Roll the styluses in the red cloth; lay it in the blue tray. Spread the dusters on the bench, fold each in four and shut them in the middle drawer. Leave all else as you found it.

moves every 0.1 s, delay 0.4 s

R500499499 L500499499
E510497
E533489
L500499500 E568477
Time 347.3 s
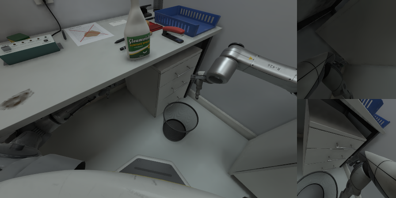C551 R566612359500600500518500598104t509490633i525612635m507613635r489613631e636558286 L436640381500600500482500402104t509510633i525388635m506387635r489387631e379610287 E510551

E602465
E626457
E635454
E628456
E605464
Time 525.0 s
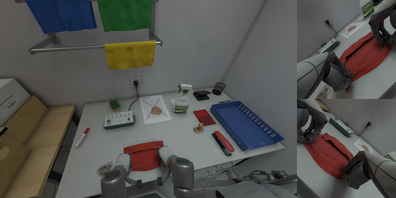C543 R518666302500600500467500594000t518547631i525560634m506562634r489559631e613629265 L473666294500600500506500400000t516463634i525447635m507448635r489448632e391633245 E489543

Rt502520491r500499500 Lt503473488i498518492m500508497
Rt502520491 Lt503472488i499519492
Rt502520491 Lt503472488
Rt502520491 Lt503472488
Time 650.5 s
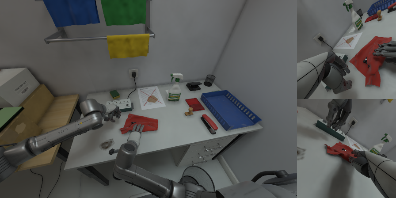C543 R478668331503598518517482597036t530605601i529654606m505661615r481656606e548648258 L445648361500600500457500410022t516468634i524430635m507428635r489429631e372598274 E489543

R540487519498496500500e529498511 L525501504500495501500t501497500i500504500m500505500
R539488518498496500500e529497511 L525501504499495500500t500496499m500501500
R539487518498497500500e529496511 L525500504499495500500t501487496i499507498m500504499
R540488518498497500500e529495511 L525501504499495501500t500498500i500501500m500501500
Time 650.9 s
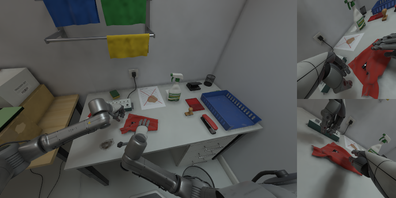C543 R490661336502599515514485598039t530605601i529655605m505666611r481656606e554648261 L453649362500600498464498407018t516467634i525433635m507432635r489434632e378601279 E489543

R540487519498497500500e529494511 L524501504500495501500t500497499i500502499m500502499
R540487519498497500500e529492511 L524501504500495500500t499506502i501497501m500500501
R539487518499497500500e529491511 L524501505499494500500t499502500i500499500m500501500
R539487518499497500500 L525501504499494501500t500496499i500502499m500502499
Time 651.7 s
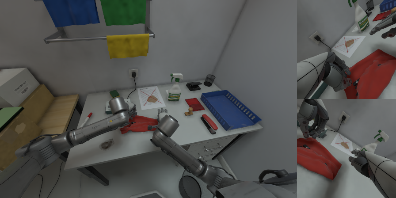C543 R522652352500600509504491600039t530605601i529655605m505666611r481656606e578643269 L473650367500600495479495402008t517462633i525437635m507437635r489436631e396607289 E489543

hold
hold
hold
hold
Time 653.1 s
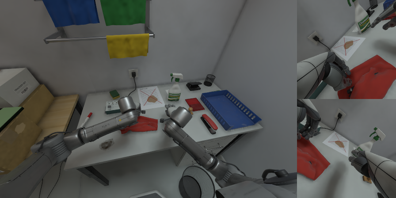C543 R533648357500600507501493600039t530605601i529655605m505666611r481656606e588640272 L480651368499600494484494401010t516463634i525436635m507436635r489436631e405609293 E489543

Ri498480510r505471514
Rt496471495m500483503
Rr501490503
Rr500497501
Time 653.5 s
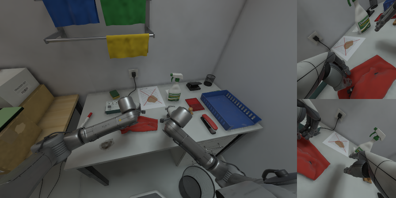C543 R533648357500600507501493600071t519552634i527633625m506646627r484643617e588640272 L480651368499600494484494401010t516463634i525436635m507436635r489436631e405609293 E489543

Rt501504501i500495501m500496500r500495500 L503503501
Rt501508501i500492501m500493500r500493500 L511510504
Rt502511500i500490500m500490500r500490500 L517515506
Rt502510500i500490500m500489500r500490500 L520517507
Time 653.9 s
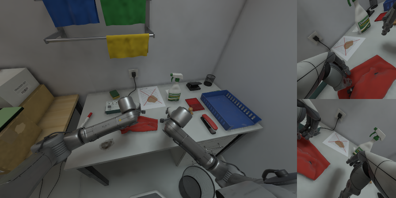C543 R533648357500600507501493600104t509491633i525613635m506613635r489614631e588640272 L480651368499600494484494401010t516463634i525436635m507436635r489436631e405609293 E489543

Rt502509500i500490500m500489500r500489500 L515515505
Rt501509500i500490500m500489500r500489500 L508512502
R499499499t502510500i500489500m500489500r500489500 L501510499
Rt502510500i500490500m500489500r500490500 L499509498
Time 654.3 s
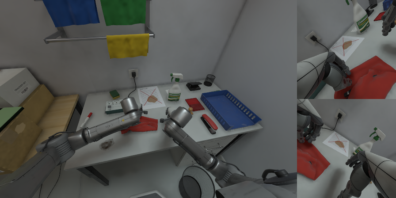C543 R533648357500600507501493600091t510498634i524604636m506606635r489606631e588640272 L484654370499600494484494401010t516463634i525436635m507436635r489436631e409610294 E489543

Rt502510500i500489500m500489500r500490500 L499508498
Rt502510500i500495500m500495500r500495500 L500508499
Rt500502500i500495500m500495500r500495500 L499506499
Rt500502500i500497500m500496500r500496500
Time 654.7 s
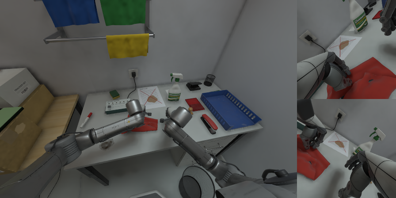C543 R533648357500600507501493600065t512510634i524591636m506592635r489592631e588640272 L488660371499600494484494401010t516463634i525436635m507436635r489436631e414612294 E489543

Rm500499500
Rt501509499i500495499m500498499 L500499499
Rt500502500i500499500m501499500
Rt500503500i500498500m500498500
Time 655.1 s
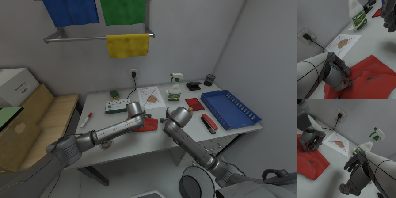C543 R533648357500600507501493600045t514521634i524581636m506582635r489583631e588640272 L488663371499600494484494401010t516463634i525436635m507436635r489436631e414614293 E489543

Rt500498500i500502500
R499498499
hold
Rm500501500
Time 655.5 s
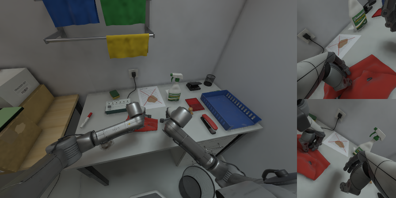C543 R533648357500600507501493600036t514525634i524577635m506579635r489580631e588640272 L488664371499600494484494401010t516463634i525436635m507436635r489436631e414614293 E489543

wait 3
L499500499
L499501499
hold
hold
L500500499
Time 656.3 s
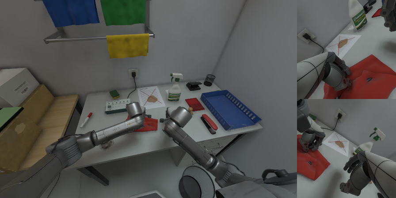C543 R533648357500600507501493600039t514523634i524579635m506579635r489580631e587640273 L488664371499600494484494401010t516463634i525436635m507436635r489436631e414614293 E489543

hold
hold
hold
hold
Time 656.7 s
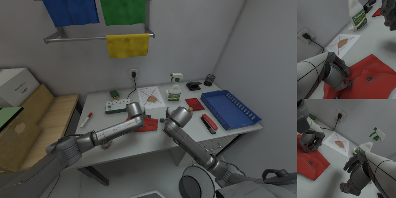C543 R533648357500600507501493600039t514523634i524579635m506579635r489580631e587640273 L488664371499600494484494401010t516463634i525436635m507436635r489436631e414614293 E489543

L500500499
L500501499
hold
L499500499
hold
L499501499
hold
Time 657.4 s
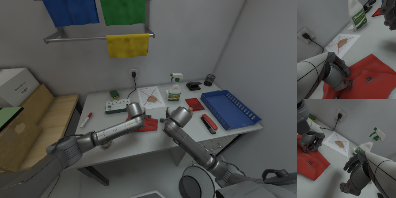C543 R533648357500600507501493600039t514523634i524579635m506579635r489580631e587640273 L488665371499600494484494401010t516463634i525436635m507436635r489436631e415614293 E489543

hold
Lt500502500i501498500m500498500r500498500
L499501497i501496500m500497500r500497500
L499501496i500497500m500499500r500499500
L499500495t499504500i500493501m500496501r500496500
L499501496t500502500i500496501m500498501r500498500
L499501496t499505500i500493501m500495500r500495500
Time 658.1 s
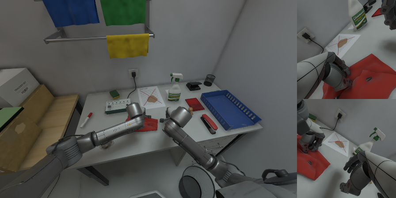C543 R533648357500600507501493600039t514523634i524579635m506579635r489580631e587640273 L488665371499600495484495401011t516463634i525436635m507436635r489435631e415614293 E489543

L499501496t500501500i500496501m500498500r500499500
L499502495500500501500t499504500i500493500m500495500r500496500
L499502495t500502500i500496500m500499500r500499500
L498502495t499506500i500493500m500496500r500496500
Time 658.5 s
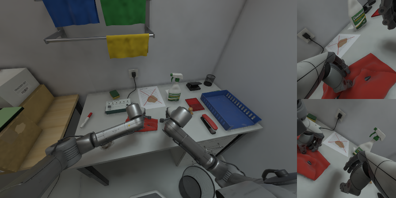C543 R533648357500600507501493600039t514523634i524579635m506579635r489580631e587640273 L488665370500600495484495401018t516466634i525432635m507432636r489432631e414615292 E489543

L498502496t499504500i501496500m500499500r500499500
L498502496t499507500i501493500m500496500r500496500
L499502495t499504500i500495501m500498500r500498500
L499502495t499505500i500493501m500494500r500495500
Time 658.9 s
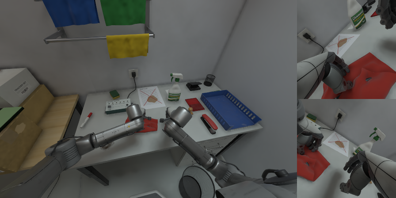C543 R533648357500600507501493600039t514523634i524579635m506579635r489580631e587640273 L488665369499600495484495401025t515469634i525427635m507428635r489428631e414615292 E489543

L499502495t500503500m500496500r500497500
Lt499506500i500492500m500494500r500495500
L499502496t499504500i500495500m500499500r500498500
L499502495t499507500i500493500m500496500r500495500
